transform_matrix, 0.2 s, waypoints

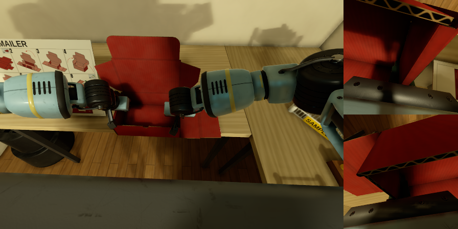R 523 -15 820, 41 -1 -91, 1 100 -1, 3. L 538 232 827, 42 0 -91, 1 100 0, 9. Base. Head 2 56. Camera 169 3 1335, 56 2 -83, 4 -100 0
right matrix: -0.912 0.010 0.410 0.523 0.007 1.000 -0.010 -0.015 -0.410 -0.006 -0.912 0.820; gripper: 0.003
left matrix: -0.908 0.007 0.418 0.538 0.005 1.000 -0.005 0.232 -0.418 -0.002 -0.908 0.827; gripper: 0.009
base: 0.000 0.000 0.000
head: 0.039 0.971

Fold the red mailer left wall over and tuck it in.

right matrix: -0.909 -0.001 0.417 0.523 -0.002 1.000 -0.003 -0.014 -0.417 -0.003 -0.909 0.819; gripper: 0.018
left matrix: -0.907 0.003 0.421 0.538 0.003 1.000 -0.002 0.232 -0.421 -0.001 -0.907 0.826; gripper: 0.008
